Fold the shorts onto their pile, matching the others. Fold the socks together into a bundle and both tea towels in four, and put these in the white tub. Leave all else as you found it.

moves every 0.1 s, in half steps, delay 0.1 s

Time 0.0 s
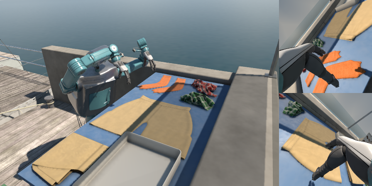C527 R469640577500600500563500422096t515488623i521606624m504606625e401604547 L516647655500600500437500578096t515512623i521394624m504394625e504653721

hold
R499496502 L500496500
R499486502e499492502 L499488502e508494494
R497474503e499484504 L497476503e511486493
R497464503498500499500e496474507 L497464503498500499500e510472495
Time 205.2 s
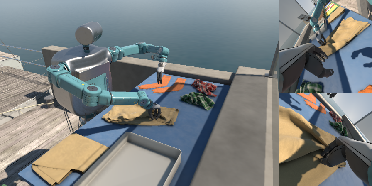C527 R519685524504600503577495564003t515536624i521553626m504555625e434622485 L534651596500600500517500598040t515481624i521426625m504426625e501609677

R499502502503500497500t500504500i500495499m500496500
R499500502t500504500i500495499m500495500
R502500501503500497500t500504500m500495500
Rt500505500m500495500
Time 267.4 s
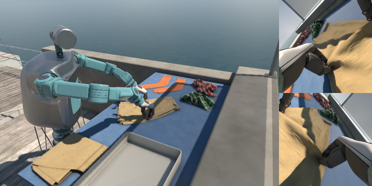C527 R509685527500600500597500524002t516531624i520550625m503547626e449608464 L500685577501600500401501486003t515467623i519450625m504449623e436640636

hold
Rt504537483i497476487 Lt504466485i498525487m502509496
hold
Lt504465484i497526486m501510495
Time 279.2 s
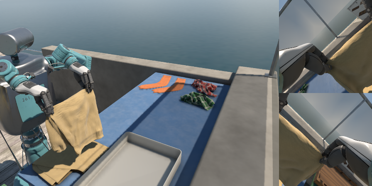C527 R411601415530594484584466458002t514533624i521549625m503549627e307576411 L438601462529594482421534550002t517467624i522451625m508451624e411598549

hold
hold
hold
hold
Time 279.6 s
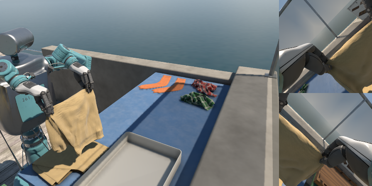C527 R411601415530594484584466458002t514533624i521549625m503549627e307576411 L438601462529594482421534550002t517467624i522451625m508451624e411598549

hold
hold
hold
hold
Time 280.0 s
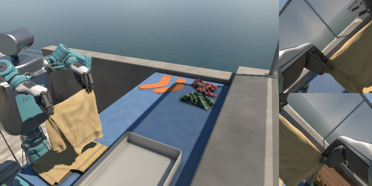C527 R411601415530594484584466458002t514533624i521549625m503549627e307576411 L438601462529594482421534550002t517467624i522451625m508451624e411598549

hold
hold
hold
hold
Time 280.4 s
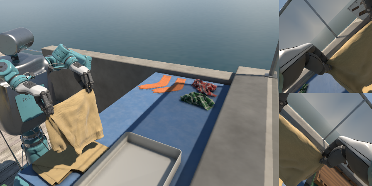C527 R411601415530594484584466458002t514533624i521549625m503549627e307576411 L438601462529594482421534550002t517467624i522451625m508451624e411598549

hold
hold
hold
hold
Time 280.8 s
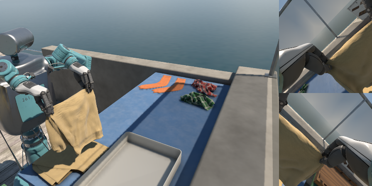C527 R411601415530594484584466458002t514533624i521549625m503549627e307576411 L438601462529594482421534550002t517467624i522451625m508451624e411598549

hold
hold
hold
hold
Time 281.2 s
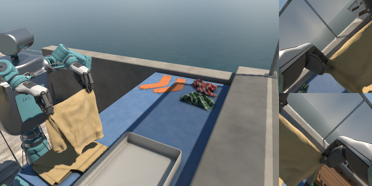C527 R411601415530594484584466458002t514533624i521549625m503549627e307576411 L438601462529594482421534550002t517467624i522451625m508451624e411598549

hold
hold
hold
hold
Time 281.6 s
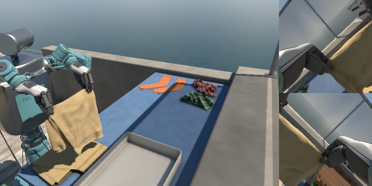C527 R411601415530594484584466458002t514533624i521549625m503549627e307576411 L438601462529594482421534550002t517467624i522451625m508451624e411598549

hold
hold
hold
hold
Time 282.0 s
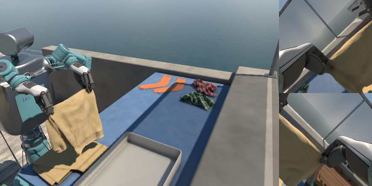C527 R411601415530594484584466458002t514533624i521549625m503549627e307576411 L438601462529594482421534550002t517467624i522451625m508451624e411598549

hold
hold
hold
hold
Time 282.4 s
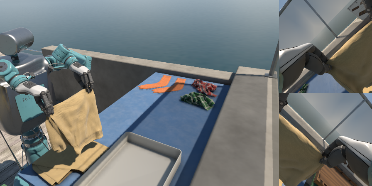C527 R411601415530594484584466458002t514533624i521549625m503549627e307576411 L438601462529594482421534550002t517467624i522451625m508451624e411598549

hold
hold
hold
hold
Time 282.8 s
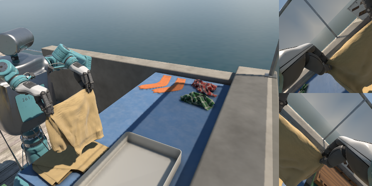C527 R411601415530594484584466458002t514533624i521549625m503549627e307576411 L438601462529594482421534550002t517467624i522451625m508451624e411598549

hold
hold
R507500496 L507500496
R515500492499500498500 L515500492499500498500
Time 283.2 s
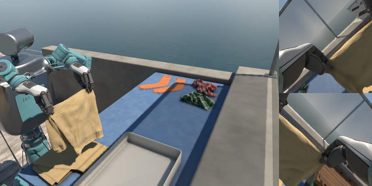C527 R412601415530594484584466458002t514533624i521549625m503549627e307576411 L438601462529594482421534550002t517467624i522451625m508451624e411598549

R523500486 L525500487
R529498481497500497500 L530498482499500498500
R535498479497500495500 L537498480497500497500
R540500477498502493500 L542500477495502494500
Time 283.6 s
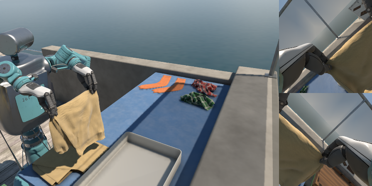C527 R417601411532593483584464459002t514533624i521549625m503549627e310577412 L444601459530593481421536550002t517467624i522451625m508451624e410597547

R543500473498500493500 L545500474496502493500
R543500473496500493500 L545500474496500493500
R538500476496500493500e526502510 L538500476494500492500e489488486
R531500480496502493500 L535500481494500492500e493484496
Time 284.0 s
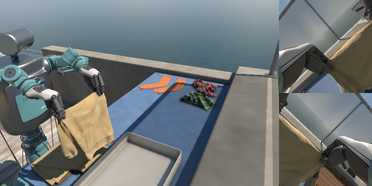C527 R427601406537591482582459459002t514533624i521549625m503550627e316579413 L453602453534591478423541549002t517467624i522451625m508451624e407597543

R520498487496502493500 L525498487494502492500e498486501
R513502491496500493500 L515500492495502494500t503464484e501494504
R506510495498500493500 L507506496497500495500e503502505
R498520499 L500518500e507508511
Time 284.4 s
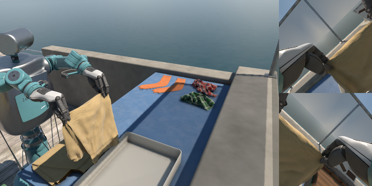C527 R431602403541589479579454460002t514533624i521549625m503550627e319580414 L458602450539589475426546548001t517467624i522450625m508450624e406594542

R495536503 L495536503t502464483e512518514
R493550504498500499500 L494550507e516528522
R490554505 L491554508m497511494
R488550505 L489550507
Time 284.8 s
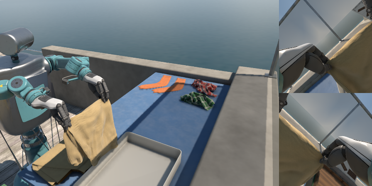C527 R430610404542588478579453460002t514533624i521550625m503550627e318583413 L457610451539588475426547548001t517467624i522450625m508450625e409598545

R488548507 L488548507
R485546508 L485548508
R484546510 L484544510
R483542509e486512492 L484544512
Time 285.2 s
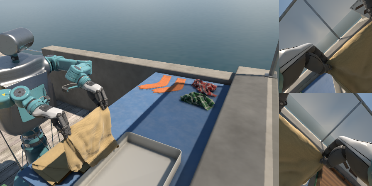C527 R427622406542588478578453460002t514533624i521549625m503550627e316589409 L454622453540588475426547548001t517467624i522450625m508450625e412606549

R480540511 L482542511
R480538511 L480538513
R478536512 L477534514498500499500
R475530515 L475530515
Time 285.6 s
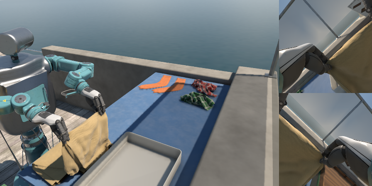C527 R423629408542588478579453460002t514533624i521550625m503550627e313591408 L450629455540588475426547548001t517467624i522450625m508450625e413610551

R468524517499500498500 L470524518e509512519
R465524521 L466522521499500498500e508510521
R462522522499500498500 L462520522
R462522522499500498500 L462522524499500498500
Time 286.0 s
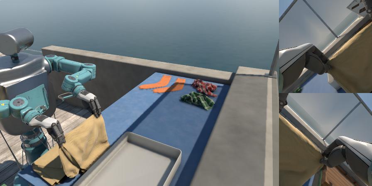C527 R415635412544587477578451461002t514533624i521550625m503550627e307595405 L443635459541587473427549547001t517467624i522450625m508450625e415615557

R462524522499500498500 L462524522499500498500
R465526521499500498500 L465526521499500498500e502532515
R465526519499500496500 L466526521497500495500e500530513
R465526519497500495500 L466526521497500495500
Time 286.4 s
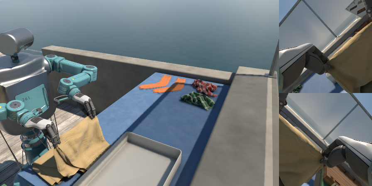C527 R408640417546586477576448461002t514533624i521550625m503550627e302600404 L435640464543586472428552546001t517467624i522450625m508450625e415620560

R465528519497500495500e482514497 L466526521497500495500
R467528519497500495500 L467528519497500495500
R472526517497500495500 L472526517
R475524515 L475522515499500498500
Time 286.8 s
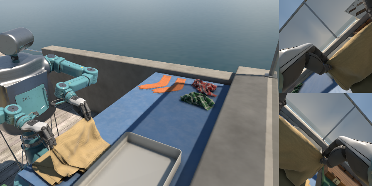C527 R401646421550583475574444462002t514533624i521550625m503550627e299603403 L428646468546584470430555546001t517467624i522450625m508450625e415625562

R478520512499500498500 L480520513497500497500
R483516509499500498500 L484516512
R488512507 L487512509
R491508503498500499500 L492508506501500498500
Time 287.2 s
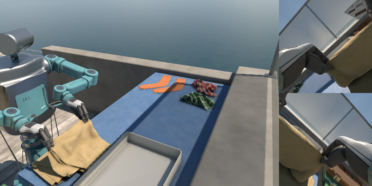C527 R397649423551582474573443463002t514533624i521550625m503550627e297606403 L424650470547582469431557545001t517467624i522450625m508450625e414628564

R495506503 L497504503
hold
L500500500
hold
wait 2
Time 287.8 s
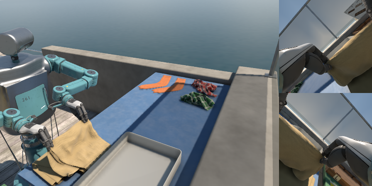C527 R397650423551582474573443463002t514533624i521550625m503550627e297606403 L424650470548582469431557545001t517467624i522450625m508450625e414629563

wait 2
R496502501501500498500 L495502503498500499500
R491508503499500498500 L490508505
R485514508497500497500 L485514508497500497500
R480516511497500495500 L482516511497500495500e499508504
R475520513498500493500 L477520514497500495500
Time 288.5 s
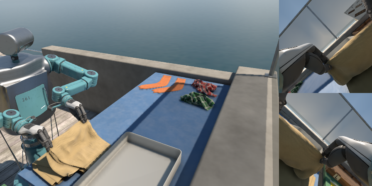C527 R395652424552581473572441463002t514533624i521550625m503550627e296608403 L422652471549581468432558544001t517467624i522450625m508450625e414630564

R471524514498500493500 L473524515496500493500
R466532517496500493500e490516499 L468532517494500492500
R463536518494500492500e493524502 L463536520494500492500
R463536520495500490500e491528502 L462536522494500492500
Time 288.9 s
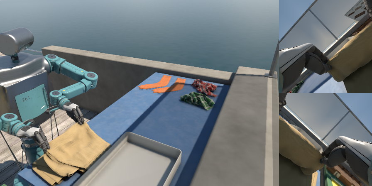C527 R388658428557577471569436465001t514533624i521550625m503550627e293613403 L415658475553577465435564542001t517467624i522450625m508450625e412636565

R461538520497500491500 L460536521496500493500
R463536520498500493500 L463538520496500493500
R463538520497500495500 L465538521495500494500e485526500
R468534517497500495500 L467534519497500495500e488522498
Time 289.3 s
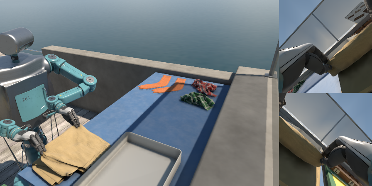C527 R381664431561573469565432466001t514533624i521550625m503550627e291618403 L408664478557573463439568540001t517467624i522450625m508450625e410641565

R470530516497500495500 L470530516497500497500e488522498
R476526512497500497500 L476526512499500498500
R480520511499500498500 L480522511499500498500
R485516508499500498500e491518503 L485516508499500498500
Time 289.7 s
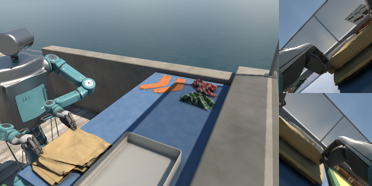C527 R375671434563570468563429468001t514534624i521550625m503550627e291623404 L402671482559570461441571538001t517467624i522450625m508450625e407646565

R490512505e488516505 L490510505e490516505
R495506503 L495506503e494514507
hold
hold
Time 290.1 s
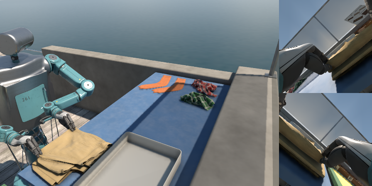C527 R373674436564569467562428468001t514534624i521550625m503550627e290626405 L400673483560569461442572538001t517467624i522450625m508450625e405649565

hold
hold
Rt506535484i496475487 Lt502465484i496525486
Rt504525490i498485493m502493494 Lt501475491i498515493m496504497
Rt502503498i499506499m501513500 Lt499496498i499494499m496488500
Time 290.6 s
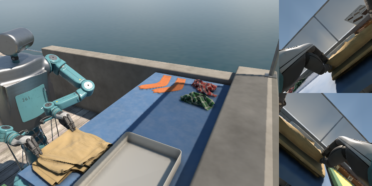C527 R373673436564569467562428468001t514534624i522550626m503550627e290626405 L400674483560570461442572538001t517467624i522450625m508450625e405649565

Rt501488500i500520500m501520498 Lt498512500i500479500m498479501
Rt501485501i501521500 Lt499515500i502479500m499484500
Rt501484501i500520499m500514499 Lt499517501i502480499m499485500
Rt500493501i500508500m500506500 Lt500507501i501492500m499494500
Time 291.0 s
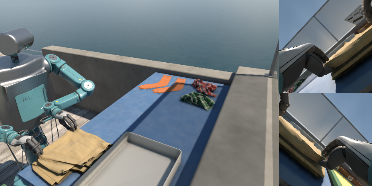C527 R373673436564569467562428468030t515524624i521569626m504569625e290626405 L400673483560570461442572538030t515476624i521431626m505432625e405649565

Rt500499500i500502500 Lt500501500i500498500
Li499502500
Ri500499500
Ri500499500 Li500501500
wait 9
L499500502
R496502501 L496502505
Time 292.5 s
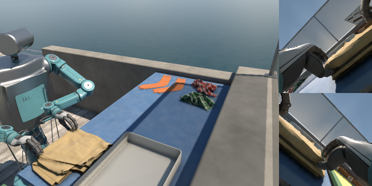C527 R373673436564569467562428468038t515520624i521573626m504573625e290626405 L400673483560570461442572538038t515480624i521427625m504427625e405649565

R491504503 L493504508500502500500e493514510
R488504505 L491504508e491518516
R490504505 L491504508501502498500e491518516
R490504505 L491502508e492516514
